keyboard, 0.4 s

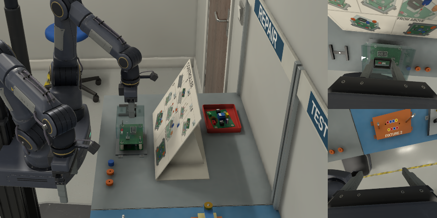R -270 937 1019, 0 100 0, -7 0 -100, 110. L -120 1011 1508, 0 100 0, 4 0 -100, 45. Base. Camera 2002, 0 55 83, 100 0 0

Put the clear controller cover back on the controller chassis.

L> d1 f29 x11
